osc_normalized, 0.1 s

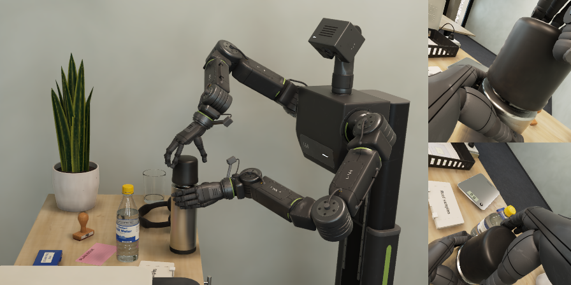R 556 -2 278, -1 -2 -100, 99 12 -1, 81, tips 13 -15 101, 17 91 103, 3 95 102, -10 95 99, -24 92 83. L 562 -10 182, 55 -76 -34, -82 -56 -7, 70, tips 12 3 105, 17 -82 106, 3 -79 106, -11 -79 102, -23 -79 90. Camera 1203 1673 851, -38 -88 -27, -92 39 4

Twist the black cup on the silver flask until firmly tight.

[-0.008, -0.001, 0.002, -0.006, 0.009, 0.309, -1.00, 0.000, 0.000, 0.000, -0.001, 0.014, -0.002, 0.000, 0.000, 0.000, 0.000, 0.000, 0.000, 0.000, 0.000, 0.000, 0.000, 0.000, 0.000, 0.000, 0.000, 0.000, -0.37, 0.000, 0.000, 0.000, 0.000, 0.000, 0.000, 0.000, 0.000, 0.000, 0.006, 0.018, 0.001, 0.000, 0.000, 0.000]
